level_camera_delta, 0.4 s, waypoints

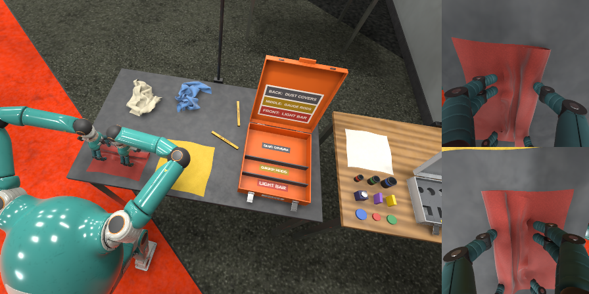R -408 1084 496, 1 100 0, -19 0 -98, 60, tips 0 -40 145, 12 37 147, -12 37 147. L -550 1085 525, 1 100 0, 18 0 98, 60, tips 0 39 145, 12 -38 147, -12 -38 146. Base. Camera 1124, 4 89 46, 100 -5 0

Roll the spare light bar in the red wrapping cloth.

R498497489500500500501t500500500i500500500m500500500 L498496488500500500501i500500500m500500500 B500500500
